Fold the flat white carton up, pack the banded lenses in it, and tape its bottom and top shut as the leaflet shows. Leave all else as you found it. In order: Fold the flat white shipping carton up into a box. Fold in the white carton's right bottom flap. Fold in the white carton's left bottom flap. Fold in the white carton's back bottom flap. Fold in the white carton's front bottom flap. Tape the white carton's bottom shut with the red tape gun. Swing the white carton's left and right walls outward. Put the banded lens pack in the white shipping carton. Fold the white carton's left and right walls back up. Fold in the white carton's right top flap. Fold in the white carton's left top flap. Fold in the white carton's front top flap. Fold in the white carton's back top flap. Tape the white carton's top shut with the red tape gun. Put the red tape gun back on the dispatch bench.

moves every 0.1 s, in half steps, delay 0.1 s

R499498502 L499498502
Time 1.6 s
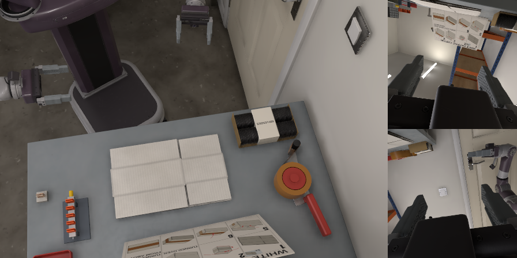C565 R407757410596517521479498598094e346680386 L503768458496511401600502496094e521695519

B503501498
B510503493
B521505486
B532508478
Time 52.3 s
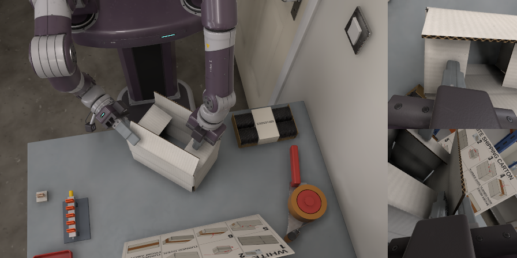C565 R463757361571524434476420445020e424678379 L504760360479597486421491561000e514648408

R498502502500506502500 L500506504
R502500506500510502500 L500504502
R507498508500514500500 L498504500
R509496507498514500500 L498500500
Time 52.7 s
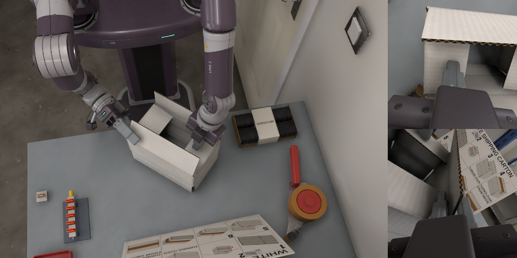C565 R464757361569525432474420445018e426678380 L504760360479597487421491561000e514648407

R511494507498512500500
R509494507498510500500
hold
R502498504498504500500
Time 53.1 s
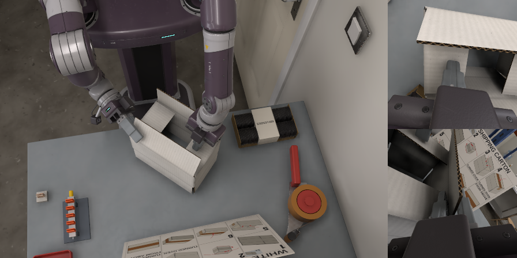C565 R465757363563525427470421447018e435678382 L504760359479597487421491561000e514648407

hold
R500500500498502500491
R500500500498500500491
R500498500498500500491
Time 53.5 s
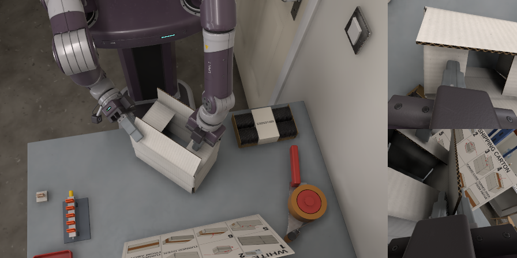C565 R466757363563525426470421447014e436678383 L504760359479597487421491561000e514648407

R500498500496502500493
R498498500496502500494
R498500500498500502495
R500500500498500502495
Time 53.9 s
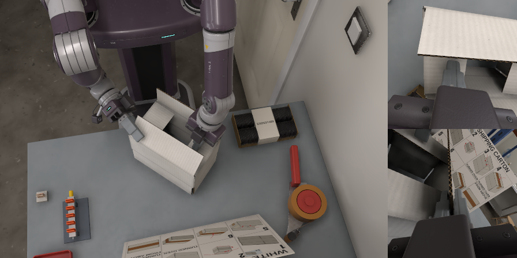C565 R466757363563525426469421447010e436678383 L504760359479597487421491561000e514648407

R500498502498500502495
R500498502
hold
hold
R496504496500500500500 L492504499
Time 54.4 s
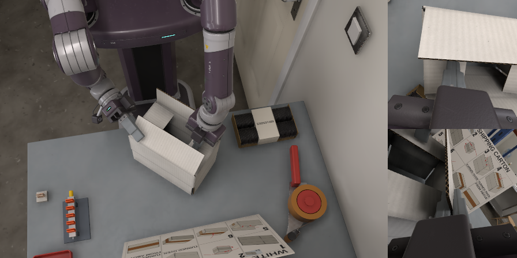C565 R466757363563525426469421447008e436678383 L504760359479597487421491561000e514648407

R491508491504500498500 L486504493
R491510489506500498500 L483506491
R491510491504500498500 L486502493
R496506494502500500500 L492480501
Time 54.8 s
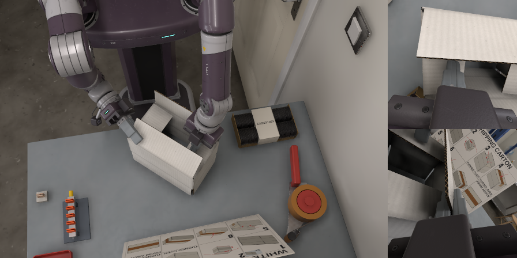C565 R464758361563526427467424444007e433678382 L502761358479597487421491561000e513649406

L498454506
L503426510
L505408514
L514410527494506504500
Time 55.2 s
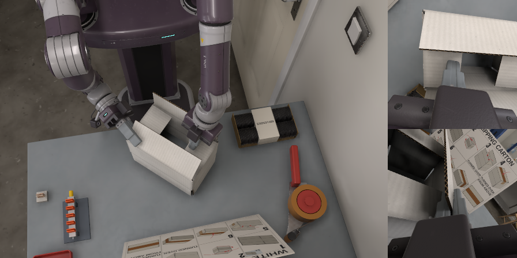C565 R464759360564526427465426443007e432679381 L501753358479597487421491561000e512643411

L523424547489512509500
L537454568481520515500
L543486581473526522500
L535520570470532526500
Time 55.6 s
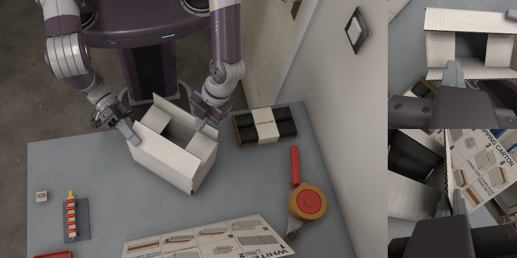C565 R464759360564526427465426443007e432679381 L506738366472594481427492568000e516633425

L519540545470532524500
L505546520473526520500
L498540506479518513500
L496524500486510507500
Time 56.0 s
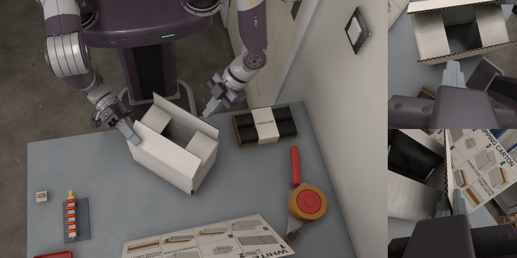C565 R464759360564526428465425443007e432679381 L511744376451582470444497583000e526637427

hold
hold
hold
R498500502
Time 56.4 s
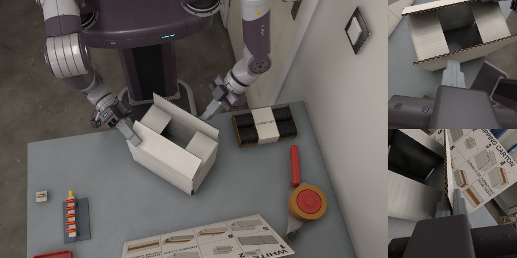C565 R464759360564526428465425443007e432679381 L511747376448579467448500585000e528640425

hold
L496500500500498500500
L488500499
L478500493500498500500
L469496486
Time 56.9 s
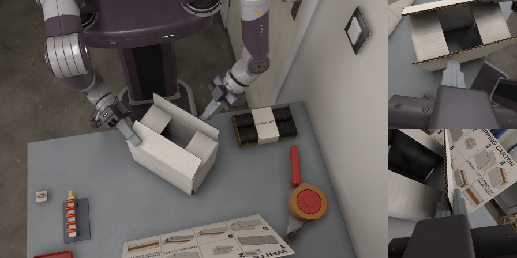C565 R464759360564526427465425443007e432679381 L510747376448579467447500585000e528640425

L464496478
L460500473
L458508473
L458514471
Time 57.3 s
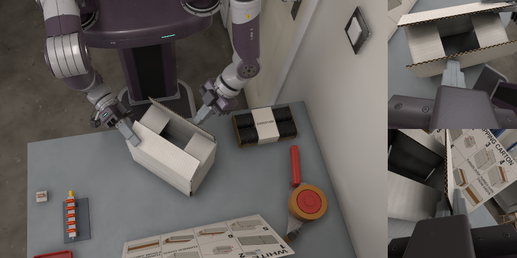C565 R463759360563526427465425443007e432679381 L503747372449579467446500584000e524641422

L462520472
L468524474
L479520483
L487510493
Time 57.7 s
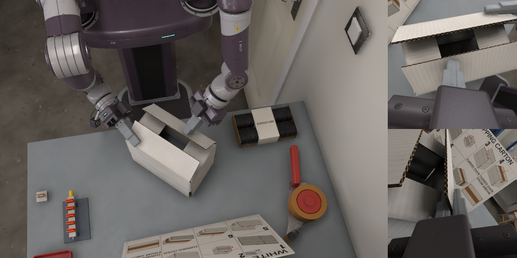C565 R463759360562527426465425443007e432679381 L497752366449579467446500584000e520645417

hold
hold
hold
L509512489500504502500
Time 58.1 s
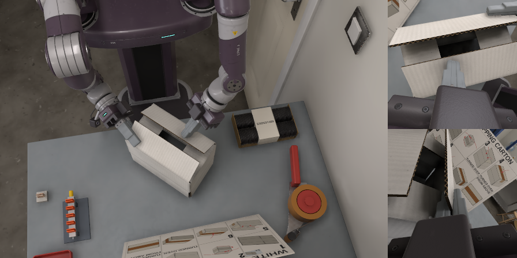C565 R463759360562527426465425444007e432679381 L496753365449579467446501584000e520645416

R506498504498494502507 L525524478500506502500
L530534476
R502504504502496502500 L527538482
R500504502512500495500 L517528489
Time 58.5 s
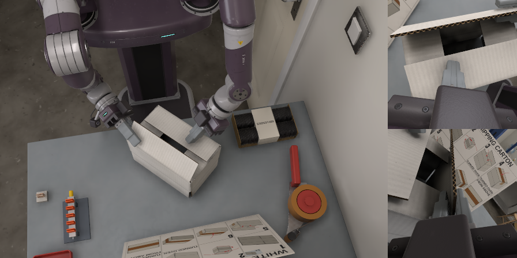C565 R464758360563526427466425443014e432678381 L499757362447579469449499586000e523650412

R498500500523502488504
R496496500537502480500 L510512495
R498486502544502475500e480476499 Le498510504
R511450509537502478500e493422516
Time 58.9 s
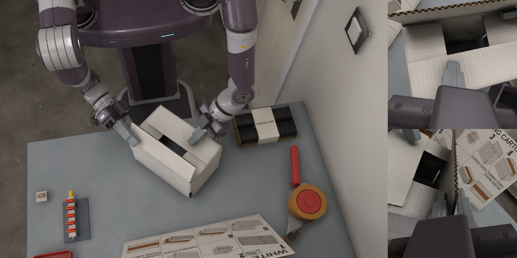C565 R463757360566533432458441431018e430674381 L501758361446578468448499586000e524652411

R525418514527500486497e503390550
R530412506520490497500e496378562 Le500506496
R529428490518476505495e476390560
R522456468517460513500
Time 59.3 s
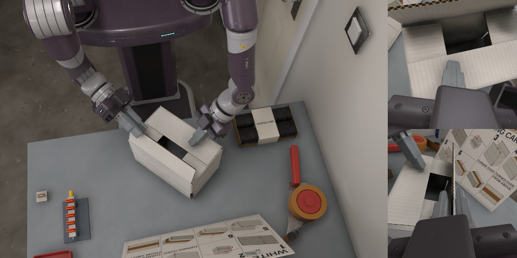C565 R468743362570540441456460420010e429654389 L501758360447578468448500586000e524652411

R511480451515448519497
R502494444516442523500
R500498444516442525495
R505504448520444525500
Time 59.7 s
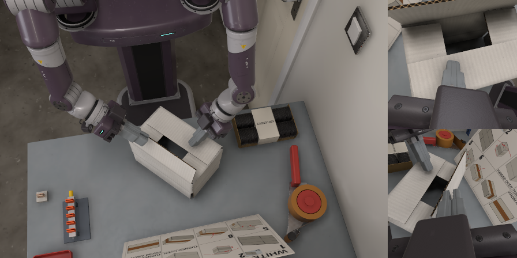C565 R470739352580555475493466406000e422643393 L501758360447578468448500586000e524652411

R511512453524448524500
R524526466533452520500
R537536480539460515500
R546534497533474512500
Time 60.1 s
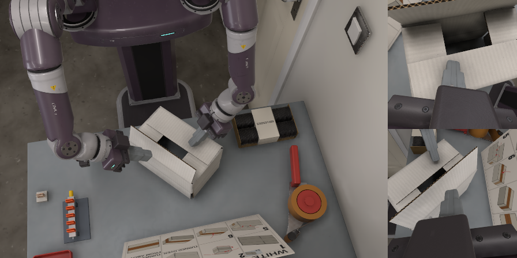C565 R473742343573567515532487406000e424652384 L501758360447578468448500586000e524652411

R553526511518486507500
R550516525506494502500
R540512535
R533518542
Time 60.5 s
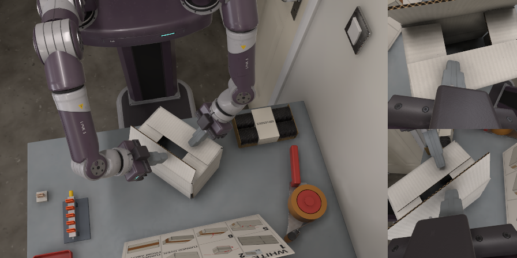C565 R483748345568567531541500409000e432664378 L501758360447578468448500586000e524652412

R531530542
R524540536
R518544531502500500535
R512534531
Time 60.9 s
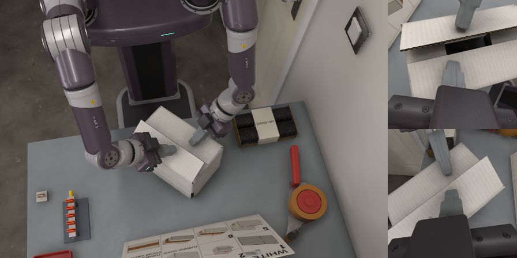C565 R489754352568567530541499409000e436663380 L501758361447579468448500586000e524652412

R505518538502498502540
R493506543500500500536
R487504543500500500500
R488512529
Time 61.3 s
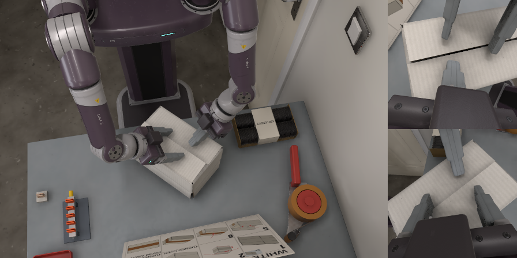C565 R489757359568567530541499409071e438663381 L501758361447578468448500586000e524652411

R495520516
R498516506
hold
hold
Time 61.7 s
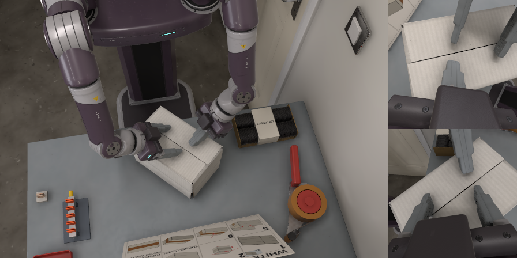C565 R488758362568567530541499409070e437662381 L501758361447578468448500586000e524652411

L505492508
L515474513500504496514
L539474509487518487510
L562490504476532476508
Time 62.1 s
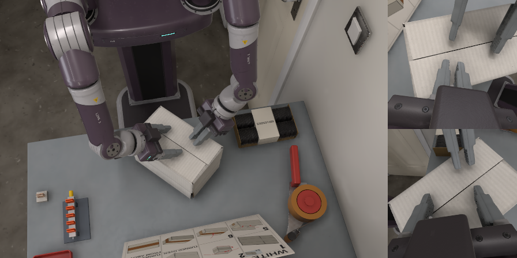C565 R488758361568566531541500409070e437662381 L503755362448579468450502587014e524650413

L576508497472540468500
L580520493470544464511
L580524493469546462500
L582524493471548462510
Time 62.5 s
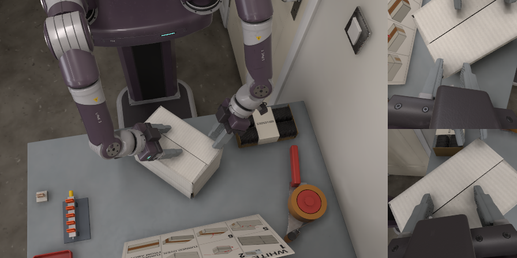C565 R488758361568566531541499409070e437662381 L519757361456583465481529594032e530650415

L580524493473548462500
L582526491473548462511
L582526493475548460500
L580524493477548459511
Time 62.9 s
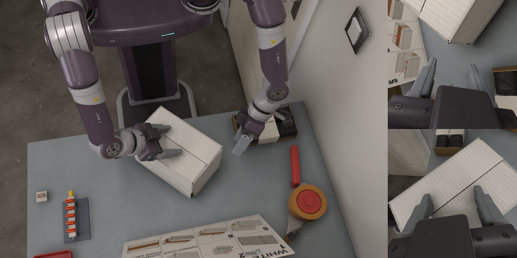C565 R488758361568566530541499409070e437662381 L536763359466586462523547585052e536655416

L582524493479548459500
L582524491481548459506
L580524493483550459500
L580524493483550457500
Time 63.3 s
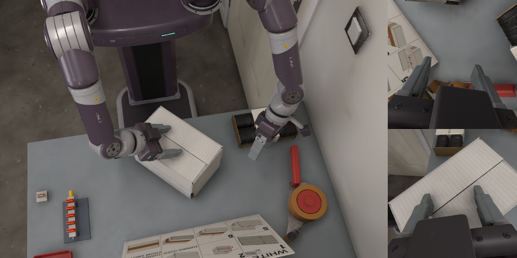C565 R488758361568566530541499409070e437662381 L552768357477588459563546563069e542661416

L582522493485550457500
L580524493487550457500
L582522493489550457500
L580524491491550456500
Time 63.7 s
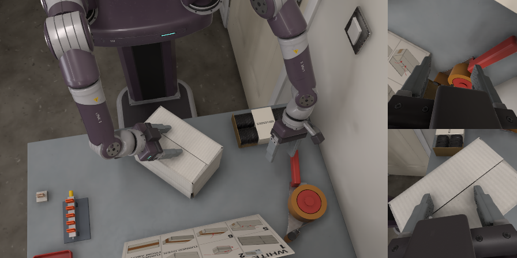C565 R488758361568566530541499409070e437662381 L569773355488589457592527530069e548668417

L576530491493546460500
L565538490496540464500
L541542489496526476500
L515540489
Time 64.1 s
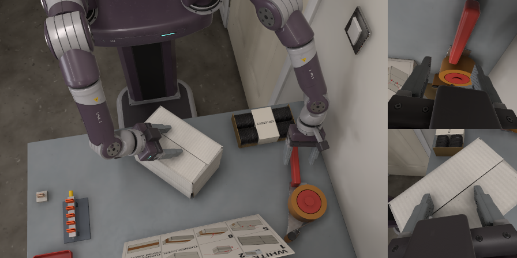C565 R488758361568567530541499409070e437662381 L583780353497589455600502498069e553678417

L504526494
L500508498
hold
hold
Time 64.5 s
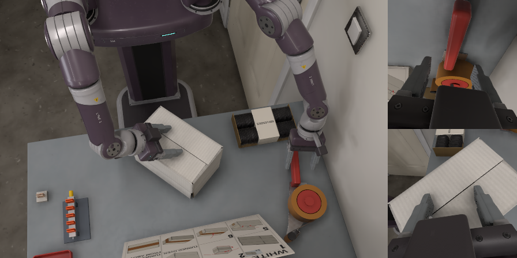C565 R488758361568566530541499409070e437662381 L585785352498589455600501496069e554684416

hold
hold
hold
L496498498
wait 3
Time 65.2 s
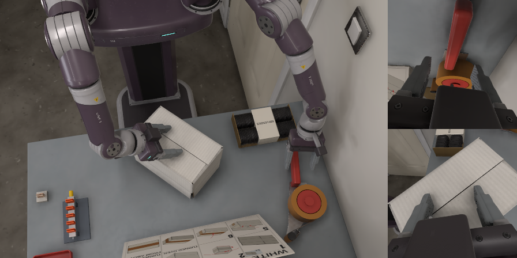C565 R488758361568566530541499409070e437662381 L584785352498589455600500497069e554684416

L499514492
L499528482
L498538474
L498536474
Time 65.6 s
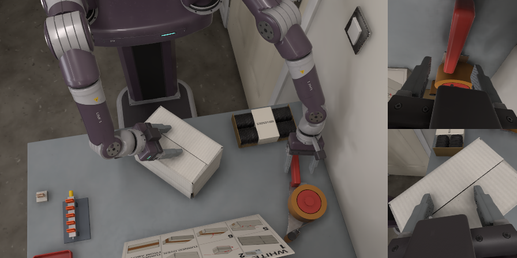C565 R488758362568566530541499409070e437662381 L584789349498589455600501496069e554687414

L499532478
L499526484
L497524486
L497522488498498498460
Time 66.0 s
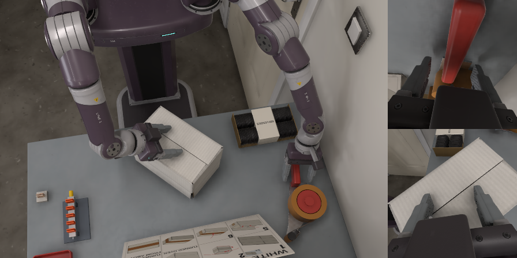C565 R488758361568566530541499409070e437662381 L584796345498589455600501496069e555695411

L498512494500500498460
L498504498500500498460
L498498500500500500471
L498494500
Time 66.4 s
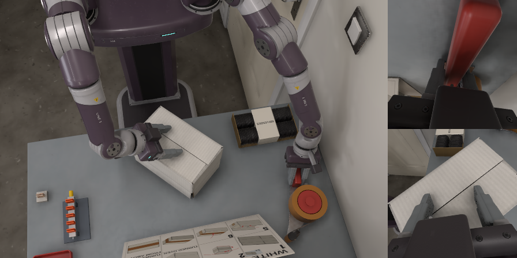C565 R488758361568566530541499409070e437662381 L584798344499589455600500497026e554699410

L498474502
L496446506
Re504508500 L487416513498498500500e485426517
L470400524
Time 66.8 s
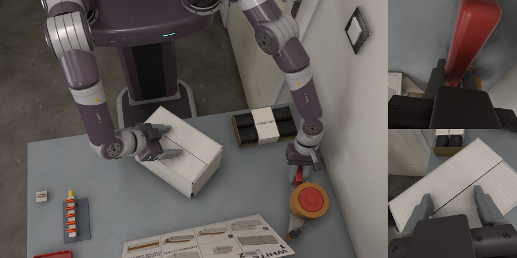C565 R489758361568566531541499409070e437662381 L584792345498590456600500497026e554694410

L448400534496498502500
L433408541498496506500
L425416545499492510500
L423416545499490512500
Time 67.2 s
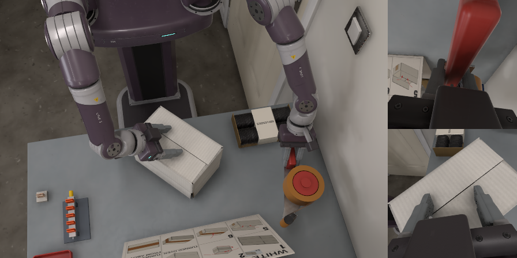C565 R488758361568566531541500409070e437662381 L573773352498589454600503501026e547674417

L423416545497488516500
L423416545497484518500
L423418545497480522500
L421416545498478526500
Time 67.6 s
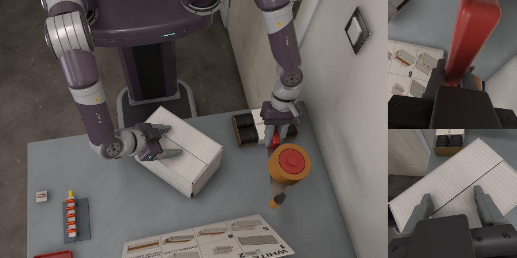C565 R488758361568566531541500409070e437662381 L557756362493588453598514512026e537656427

L423416545498474532500
L421414543498470536500
Re502506500 L421414543499468538500e460432555
L421416543499466542500
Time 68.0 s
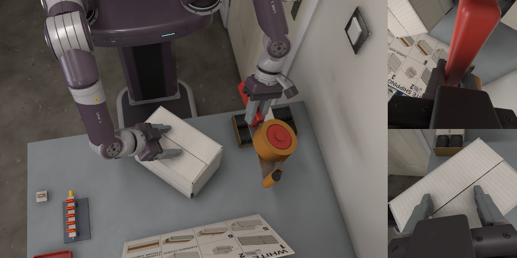C565 R488758361568566531541500409070e437663381 L542740372484585450588535532026e527641439

L416420540501462548500
L412426534505458552500
L405438524508458554500
L403452514510458555500
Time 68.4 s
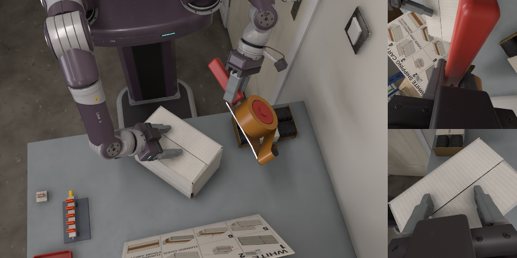C565 R488758361568566531541499409070e437663381 L525724380472579446558559556026e518630451

L406460508512460555500
L412464506514460555500
L414464506516460555500
L416466508516460555500
